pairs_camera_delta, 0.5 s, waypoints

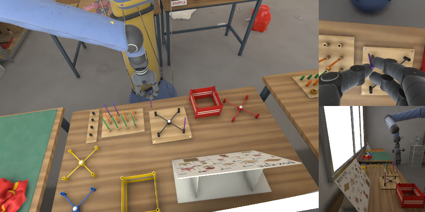R -52 -58 891, 13 53 84, 98 -19 -4, 0, tips 0 -10 176, 15 9 178, -15 6 176. Base. Camera 869, -7 -60 -80

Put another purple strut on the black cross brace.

position x=+116 y=-9 z=-10 rotation rx=+0.7 ry=+0.4 rz=-0.4 thumb thumb_x=+0 thumb_y=+4 thumb_z=-2 index index_x=+0 index_y=-4 index_z=-2 middle middle_x=+0 middle_y=+0 middle_z=+0 | base forward=+0 left=+0 turn_left=+0.0
